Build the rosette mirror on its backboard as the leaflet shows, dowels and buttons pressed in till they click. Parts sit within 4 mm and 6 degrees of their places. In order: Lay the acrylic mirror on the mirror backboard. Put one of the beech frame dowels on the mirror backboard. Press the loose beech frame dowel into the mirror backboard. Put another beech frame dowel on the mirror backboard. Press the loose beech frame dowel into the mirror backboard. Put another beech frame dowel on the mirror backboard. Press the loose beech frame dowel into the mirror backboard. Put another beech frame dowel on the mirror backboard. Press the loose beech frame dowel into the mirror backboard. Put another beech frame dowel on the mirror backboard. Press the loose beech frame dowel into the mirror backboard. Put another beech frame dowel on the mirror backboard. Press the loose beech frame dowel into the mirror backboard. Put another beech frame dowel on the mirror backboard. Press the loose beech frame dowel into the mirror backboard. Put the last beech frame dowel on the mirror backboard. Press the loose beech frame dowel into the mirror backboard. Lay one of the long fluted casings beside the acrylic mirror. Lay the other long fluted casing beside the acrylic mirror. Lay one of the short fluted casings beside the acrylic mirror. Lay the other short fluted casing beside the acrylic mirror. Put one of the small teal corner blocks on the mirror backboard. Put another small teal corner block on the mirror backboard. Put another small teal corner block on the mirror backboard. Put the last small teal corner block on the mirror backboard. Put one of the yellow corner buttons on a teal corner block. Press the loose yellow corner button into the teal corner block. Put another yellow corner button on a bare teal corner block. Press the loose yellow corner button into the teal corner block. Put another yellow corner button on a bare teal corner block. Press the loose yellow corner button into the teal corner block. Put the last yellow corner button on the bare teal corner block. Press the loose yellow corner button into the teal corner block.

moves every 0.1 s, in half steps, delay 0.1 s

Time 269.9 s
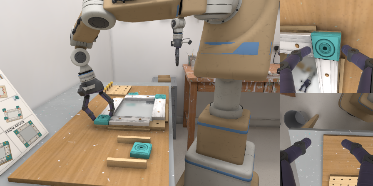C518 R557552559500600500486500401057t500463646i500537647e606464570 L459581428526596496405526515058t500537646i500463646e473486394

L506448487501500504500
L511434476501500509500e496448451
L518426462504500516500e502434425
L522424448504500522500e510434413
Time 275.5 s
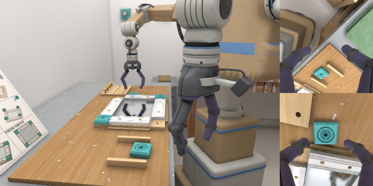C518 R489576512500600500600500505067t500458646i500542647e509479554 L523553332500600500421500439058t500537646i500463646e567464307

hold
hold
R502498501
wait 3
R501496498
hold
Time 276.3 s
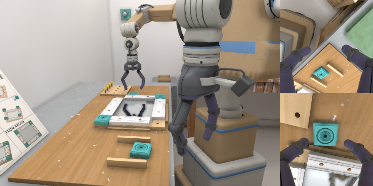C518 R489577512500600500600500506067t500458646i500542647e508479553 L523553332500600500421500439058t500537646i500463646e567464307

hold
R503498499
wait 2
R502506501
R504516501e497518497
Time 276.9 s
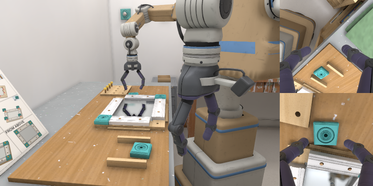C518 R489577512500600500600500506067t500458646i500542647e508480553 L523553332500600500421500439058t500537646i500463646e567464307

R504528501e500528500 Le497504501
R503536503497500501500
R502532501
R502522501
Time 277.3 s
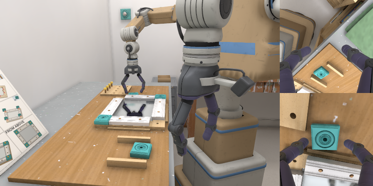C518 R489583512500600500600500506067t500458646i500542647e508484553 L523553332500600501421500439058t500537646i500463646e567465307

R502510501
hold
hold
Rt500505500i500495500
hold
